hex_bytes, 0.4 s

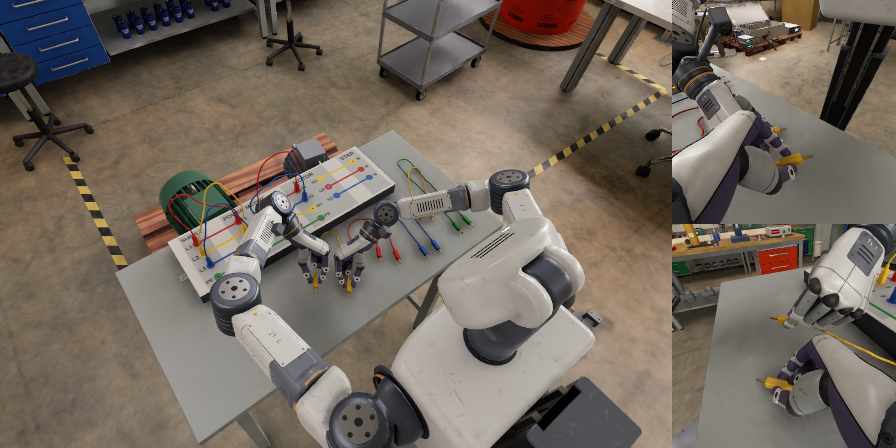R 60 1030 545, 3 76 -64, -100 1 -4, 0, tips 16 36 124, 16 58 125, 7 43 71, -10 40 63, -21 39 57. L -32 984 533, 3 80 -60, -100 0 -4, 2, tips 16 -34 124, 16 -58 125, 7 -45 62, -10 -43 56, -22 -41 51. Base. Camera 1043, 2 81 59, 100 -2 0

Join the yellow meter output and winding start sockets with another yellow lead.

8CF7DB6EE800800800FF47F476D8507ED89084F7FB8087CD8027FF7CD7F98037E3800800800800800800FFD80780D800800800800800800800800800800800800800800800800
